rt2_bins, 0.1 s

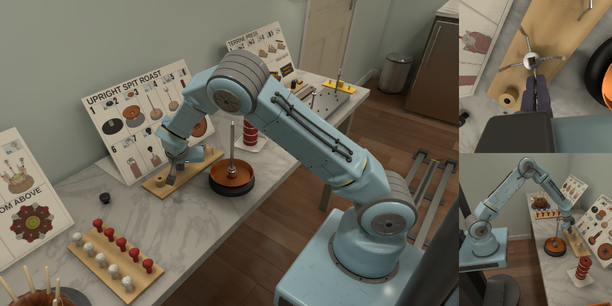R 638 60 54, 26 -26 -93, -71 -70 0, 3. Base. Camera 5 611 722, 49 -63 -60, -78 -62 1

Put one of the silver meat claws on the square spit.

0 125 127 143 128 128 132 255 128 128 128
